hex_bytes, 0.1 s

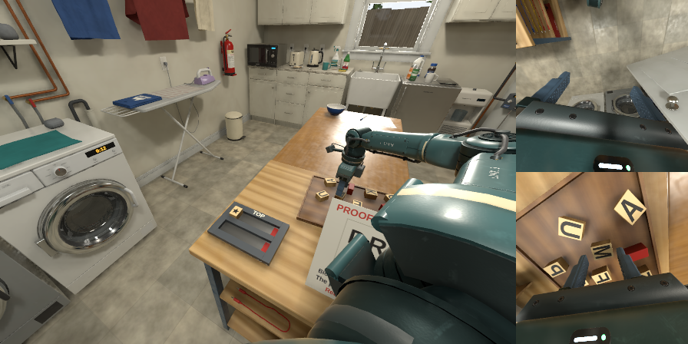R 315 474 549, 1 100 0, 62 0 78, 52. L -458 144 52, 0 100 0, -77 0 -64, 110. Base. Head -40 36. Camera 532, 0 59 81, 100 0 0

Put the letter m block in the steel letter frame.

7FD811856800800800878800800800800800800000800800800800800
